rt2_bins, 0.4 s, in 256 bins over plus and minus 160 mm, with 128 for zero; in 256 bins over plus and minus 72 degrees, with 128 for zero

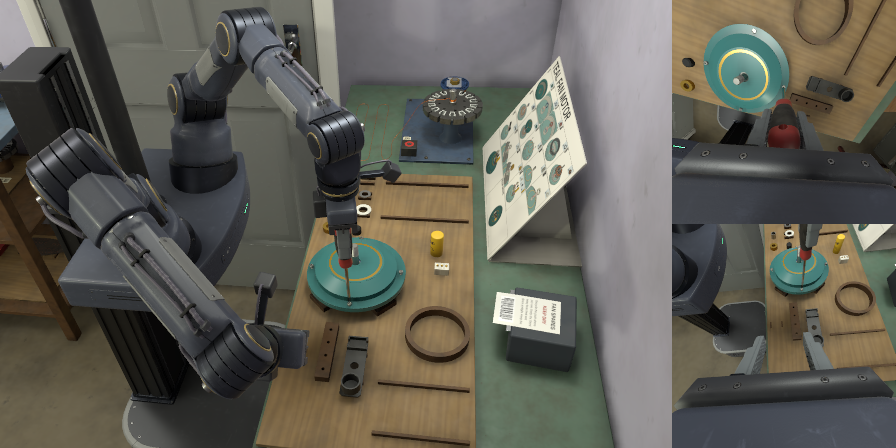R 389 -419 212, 1 71 -71, 100 -2 0, 50. L 451 -201 208, 0 0 -100, 21 -98 0, 33. Base. Camera 605 -986 958, -15 74 -66, 99 15 -6

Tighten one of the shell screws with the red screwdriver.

0 128 128 128 128 128 128 138 130 128 128 127 127 212 255 128 128 128
